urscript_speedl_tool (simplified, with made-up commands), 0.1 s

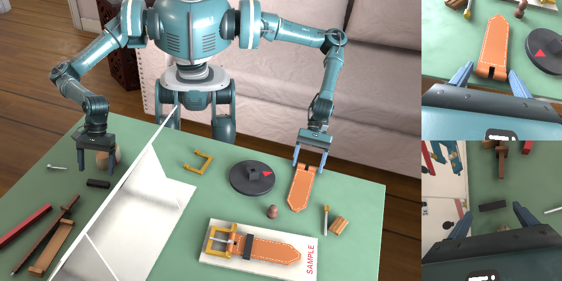R -364 915 864, -8 91 -40, -98 0 19, 89. L 328 964 925, -28 65 -71, -93 0 36, 78. Base. Camera 979, 0 67 74, 100 0 0

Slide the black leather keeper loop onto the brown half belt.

right: speedl(in_tool([0.000, 0.000, 0.000, 0.00, 0.00, 0.00]), a=5)
right: rq_move(49)
left: speedl(in_tool([0.000, 0.000, 0.000, 0.00, 0.00, 0.00]), a=5)
left: rq_move(77)
set_base([0.000, 0.000, 0.00])
